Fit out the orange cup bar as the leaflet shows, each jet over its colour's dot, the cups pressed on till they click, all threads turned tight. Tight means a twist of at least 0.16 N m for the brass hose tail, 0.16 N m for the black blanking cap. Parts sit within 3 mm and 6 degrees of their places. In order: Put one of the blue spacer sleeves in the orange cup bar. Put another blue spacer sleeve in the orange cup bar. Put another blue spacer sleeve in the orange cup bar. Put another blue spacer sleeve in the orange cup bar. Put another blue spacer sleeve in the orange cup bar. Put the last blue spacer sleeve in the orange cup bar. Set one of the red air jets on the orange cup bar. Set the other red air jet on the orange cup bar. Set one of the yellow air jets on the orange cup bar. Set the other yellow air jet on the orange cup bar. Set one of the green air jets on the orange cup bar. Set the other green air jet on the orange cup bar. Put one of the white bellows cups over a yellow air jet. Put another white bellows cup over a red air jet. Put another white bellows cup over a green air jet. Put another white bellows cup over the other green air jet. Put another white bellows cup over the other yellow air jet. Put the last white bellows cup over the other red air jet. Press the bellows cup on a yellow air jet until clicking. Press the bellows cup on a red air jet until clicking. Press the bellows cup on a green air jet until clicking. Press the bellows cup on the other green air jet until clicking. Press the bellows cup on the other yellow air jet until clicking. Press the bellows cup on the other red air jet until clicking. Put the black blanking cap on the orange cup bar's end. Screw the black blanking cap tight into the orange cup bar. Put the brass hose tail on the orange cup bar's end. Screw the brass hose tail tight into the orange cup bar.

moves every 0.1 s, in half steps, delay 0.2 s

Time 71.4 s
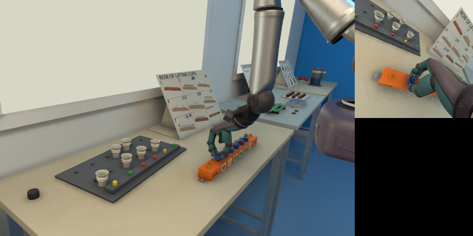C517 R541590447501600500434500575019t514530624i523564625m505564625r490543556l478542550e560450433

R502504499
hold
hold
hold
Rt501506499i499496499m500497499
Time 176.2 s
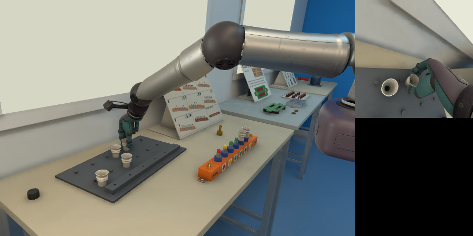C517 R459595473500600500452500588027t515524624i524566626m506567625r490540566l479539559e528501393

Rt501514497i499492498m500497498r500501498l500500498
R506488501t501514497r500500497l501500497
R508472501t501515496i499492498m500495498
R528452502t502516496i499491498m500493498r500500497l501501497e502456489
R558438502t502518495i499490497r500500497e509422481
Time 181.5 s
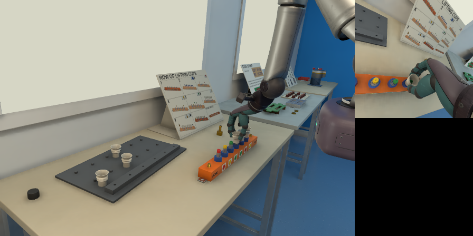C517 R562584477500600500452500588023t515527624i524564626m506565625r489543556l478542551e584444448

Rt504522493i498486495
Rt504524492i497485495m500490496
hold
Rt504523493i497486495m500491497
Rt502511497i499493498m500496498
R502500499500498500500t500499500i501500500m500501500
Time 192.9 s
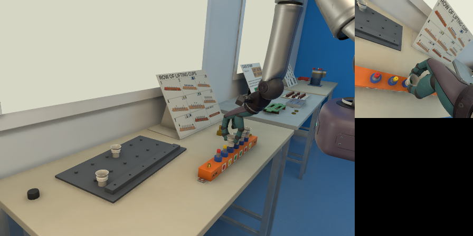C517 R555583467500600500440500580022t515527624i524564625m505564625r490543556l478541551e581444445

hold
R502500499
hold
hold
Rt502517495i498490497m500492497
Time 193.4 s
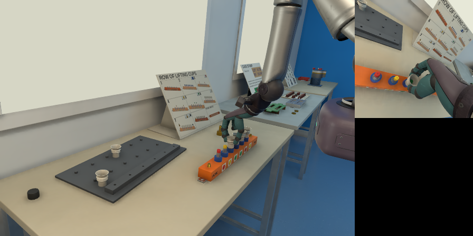C517 R555584467500600500440500580022t515527624i524564626m505564625r490543556l478541551e580445446

Rt501505499i499497499m500497499
R502500499500498500500t500499500i500501500m500501500
Rt500497500i500504500m500503500
R502498499t500495500i500507500m500506500
R502494499500498500500t501491500i500513499m500511500r500498504l500499504
R502478499t501494500i500509500m501508500r500499503l500499503
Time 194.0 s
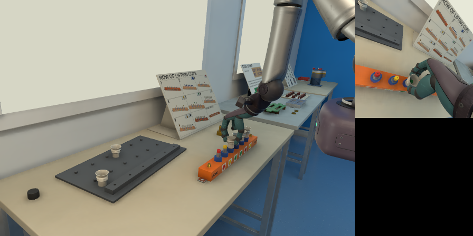C517 R555584467500600500440500580028t514524624i524566626m505567625r490543556l478541551e580445447

R502458499t500498500i500504500r500498507l501498504
R497428500l501499504
R486410498r500499505l501499504
R449422495l500500503
R413450489500498500500r500500502
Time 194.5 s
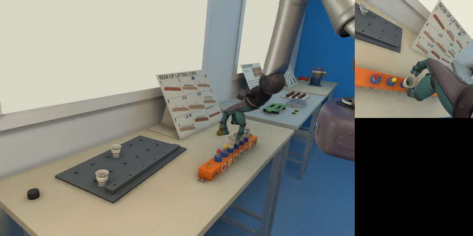C517 R555576467500600500439500579043t515518624i524576626m506576625r490540563l479539557e583440442

R382484487
R369506487
R366518486
R368522485500498500500
R368522485
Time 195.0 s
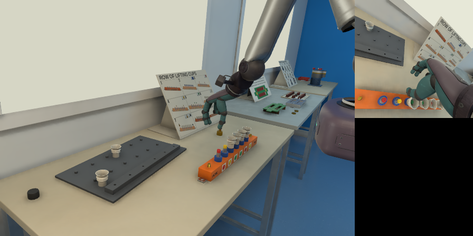C517 R535569465500600500438500579042t515518624i524576626m506576625r490540566l478539559e577434427

R368522485
R366522486
R366522486
R367522488
R369520487501498502500
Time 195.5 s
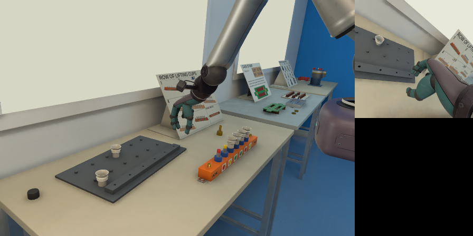C517 R506575462500600500438500578042t515518624i524576626m506576625r490540566l478539559e557444415

R369520487
R368520485
R366520486501498502500
R368520485
R376522486
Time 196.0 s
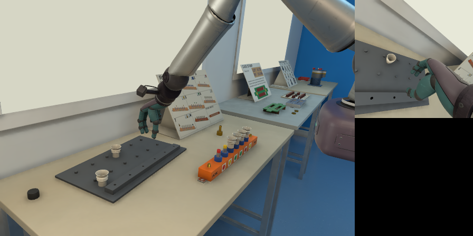C517 R478579460500600500437500578042t515518624i524576626m506576625r490540566l478539559e539462394

R389522487
R419524490
R449524495
hold
R496508501
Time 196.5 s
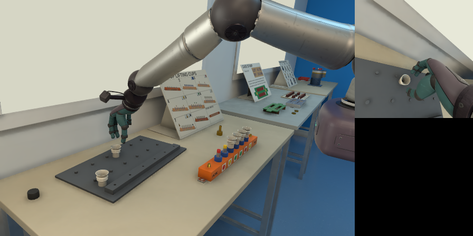C517 R454584457500600500437500577042t515518624i524576626m506576625r490540566l478539559e530487384

R501500502500498500500
hold
hold
R503498500
hold
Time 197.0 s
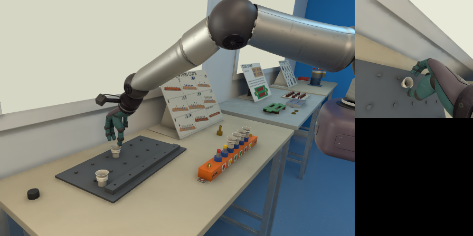C517 R453586457500600500436500577042t515518624i524576626m506576625r490540566l478539559e530491385

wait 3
R504498502
hold
hold
R504512502
R506526501
R504542499
R503546500e496542501
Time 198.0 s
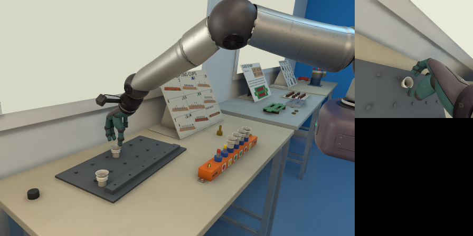C517 R453587457500600500436500577042t515518624i524576626m506576625r490540566l478539559e529491385

R503536500
R503522500t500504501i500494500m500495500
hold
Rt500504500i499494500m500495500
Rt500505500i499494500m500495500
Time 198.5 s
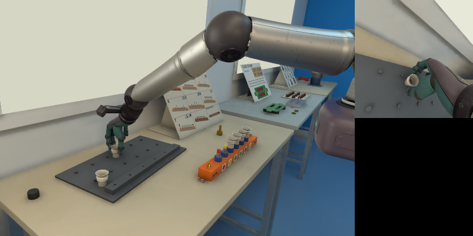C517 R453595457500600500436500577038t515520624i524573626m506573625r490540566l478539559e529497386

Rt500505500i500494500m500495500
Rt500505500i500494500m500495500
Rt500500499i500499500m500495500
Rt500505499i500497499m500499499
Rt501513497i499493498m500496498r500500498l501500499
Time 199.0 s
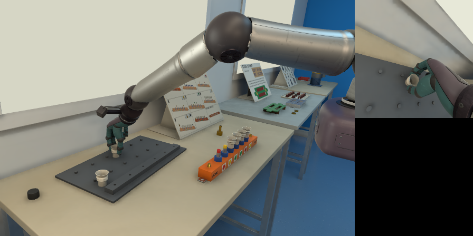C517 R453595457500600500436500577026t515525625i524566626m506567626r490540566l478539559e529497386

Rt502521495i499490497m500493497r500500497l501501497
Rt502522494i498489497m499491497
R504488502t503525492i498487496m499489496r500500497l501500497
R507474500i498486495m499488495r500500497l501500498
R523454501t503525491i498485495m500487495l500500498
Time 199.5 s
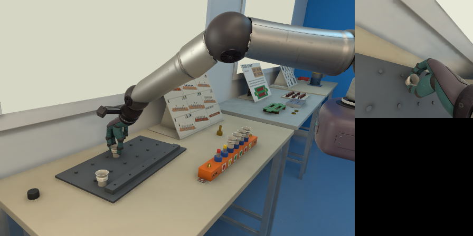C517 R453595457500600500436500577023t514527624i524565626m506566625r490540563l479540556e529497386

R550440501r500500497l500500498
R581438503l500500498
R608450503
R624464501t504525492r500501498l500501498
R633474499
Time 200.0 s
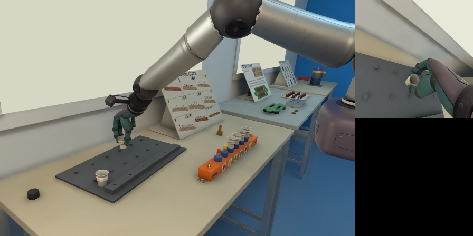C517 R464584457500600500436500577023t514527624i525564625m506566625r490540559l479540553e532480385

R635478498500498500500
R636480500r500501499l500501499
R636480500
R633480499
R632480498t505526491r500501499
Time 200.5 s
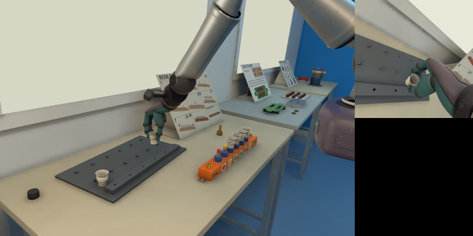C517 R488580457499600501436499577023t514527624i525564625m506566625r490541557l478541551e541458399

R632480498
R633480499
R633480499
R634480501
R633482499
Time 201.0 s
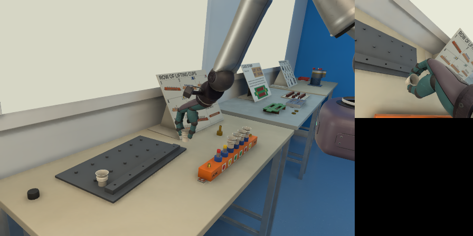C517 R516576457499600501436499576023t515527624i525564625m506565625r490542556l478542551e558443418

R629488500
R622498500
R596510499
R563522498
R530524498
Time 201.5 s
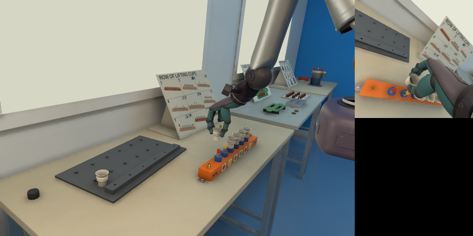C517 R543574458499600501435499576023t515527624i525564625m506565625r490542556l478542551e574436429

hold
R504508499
R503502500500498500500
hold
hold
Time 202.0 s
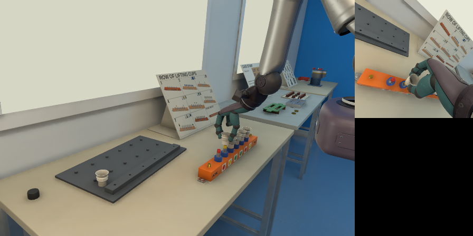C517 R548578457500600500435500576023t515527624i525564625m506565625r490542556l478542551e576439436

R502498499
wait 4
R503502500
R502506499
R503510498
R502512499e499512513
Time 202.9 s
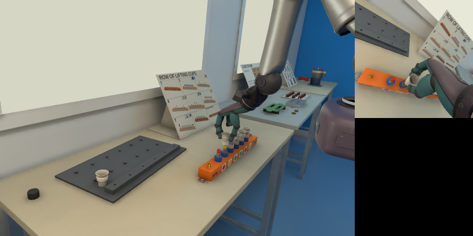C517 R548578457500600500435500576023t515527624i525564625m506565625r490542556l478542551e576439436

R502512499
R503514500
R504514499
R503514500
R502514499
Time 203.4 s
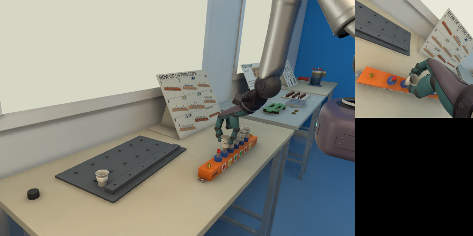C517 R548580457500600500435500576023t515527624i525564625m506565625r490542556l478542551e576441438

R502514499
R502514499
R502512499
R503508500
hold
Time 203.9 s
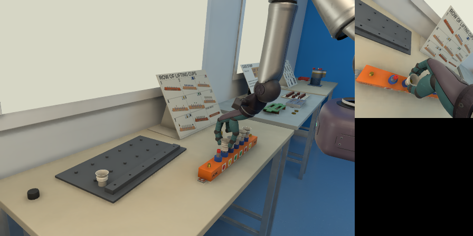C517 R548584457500600500435500576023t515527624i525564625m506565625r490542556l478542551e574444440

hold
hold
R502500499
Rt504525492m499489495r499501500
Rt502512497i498493498m500495498r500501500
Rt500499500i500501500m501500500r500499500
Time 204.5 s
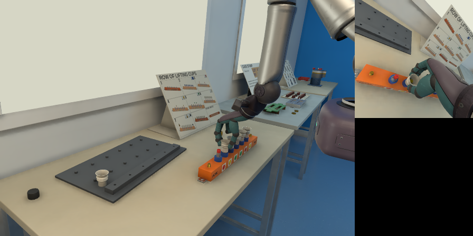C517 R548584457500600500435500576023t515527624i525564625m506565625r490542556l478542551e573445441

Rt500498500i500502500m500503500r500499500
R503500500500498500500t500496500i500504500m500504500
Rt500492500i500511500m500510500r500499502l500499502
R503496500m500508500r500499504l500499503
R502484499500498500500t500496500i499506500m500505500l501497504
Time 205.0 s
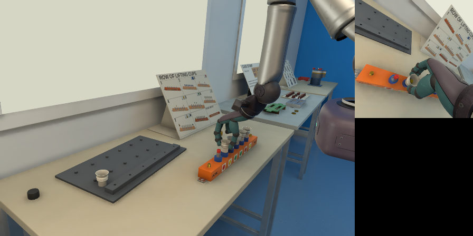C517 R548584457500600500435500576028t515524624i525567625m506568625r490542556l478542551e573445441

R502468499i499501500r500499506l501499505
R498440497
R494412495r500500504l500500503
R467412482r500500502
R432436465r500500502l500500502
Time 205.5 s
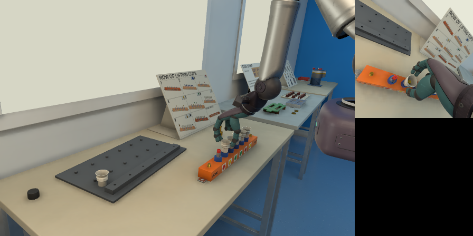C517 R548580457500600500434500575043t515518624i524576626m506575625r490540563l478539557e576441438

R401474449
R382500443500502500500l501500501
R378516438
R378520438
R380522437
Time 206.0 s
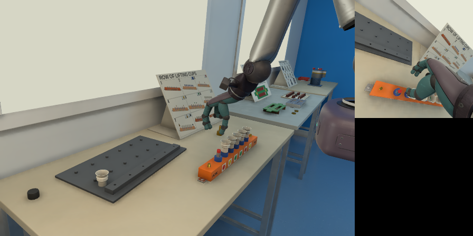C517 R534569450500600500434500575043t515518624i524576626m506575625r490540566l478539559e574432420

R381522438
R379522440500502500500
R379522440
R387518444e439564366
R401514449e457558393
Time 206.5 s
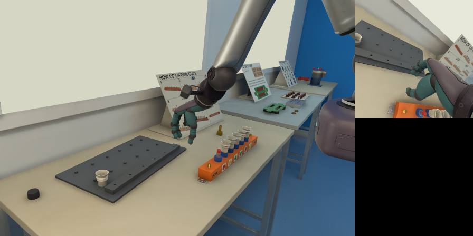C517 R508574438500600500435500576043t515518624i524576626m506575625r490540566l479539560e557441400

R414510456500500503500
R418512458
R408516456
R395520448
R385520440500502500500
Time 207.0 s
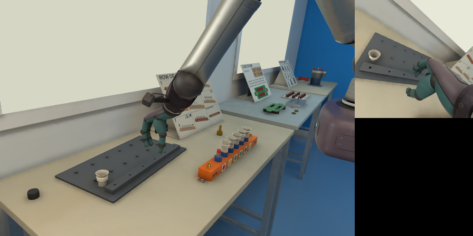C517 R487577427500600500435500576043t515518624i524576626m506575625r490540566l479539560e547451384

R384520439e457564526
R389520442
R406522452
R435524466
R464522482
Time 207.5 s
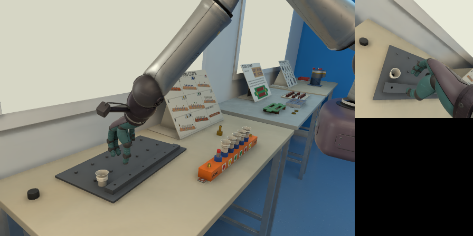C517 R463582415500600500436500577043t515518624i524576626m506575625r490540566l479539560e539462392

R485514493
hold
hold
R503498500
hold
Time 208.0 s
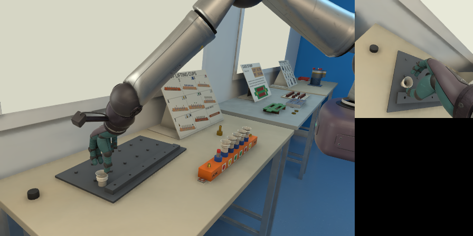C517 R454586411500600500436500577043t515518624i524576626m506575625r490540566l479539560e535470393

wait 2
R503512500
R503526500
R503542500
R503546500
R503536500
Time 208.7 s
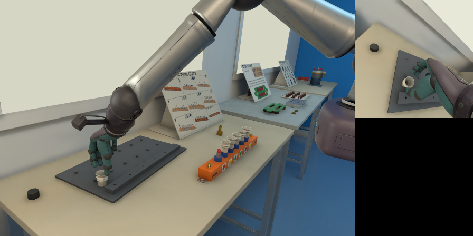C517 R454590411500600500436500576043t515518624i524576626m506575625r490540566l479539560e534473393

R503522500t500505500i500495500m500496500
hold
Rt500505500i500494500m500496500
Rt500504500i500494500m500496500
Rt500504500i500494500m500496500
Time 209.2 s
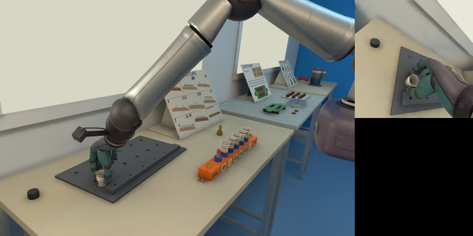C517 R454595411500600500436500577035t515522624i524571626m506572625r490540566l479539560e533476392

Rt500504500i500494500m500496500
Rt500505500i500494500m500496500
Rt500499500i500499500m500496501
Rt500502499i500497499m500501500
Rt501510498i499494498m500498499r500500499l500500499
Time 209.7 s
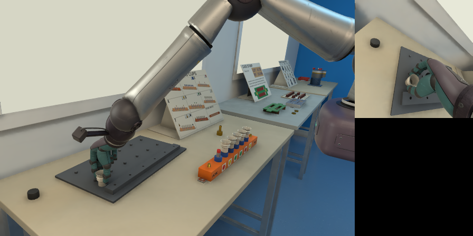C517 R454595411500600500436500577026t515525625i524565626m506567625r490540566l479539560e533477392

Rt502518495i499491497m500495497r500500497l500500497
R506488501t503525493i498487496m499490496e504492495
R510470503t503526492i498486496m499489496r500500497l501500497e509476496
R527450510i497485495r500500497l501501498
R558436522t503521494i497486496m500490497r500500497l501501498
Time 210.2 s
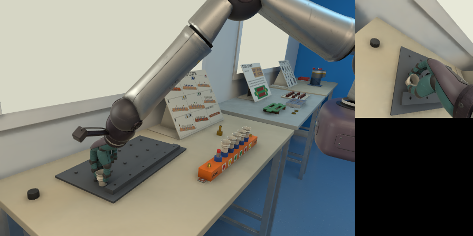C517 R454594411500600500436500577023t515527624i525564626m506566625r490540563l479539557e533476392

R589438537t503517495i498489496m500492497r500500497l500500498
R614450548r500500497l500500498e546412479
R628464553m500493497l500500498
R633474554i498489497r500501498l500501498
R625478550500500500500t503519494m500492497
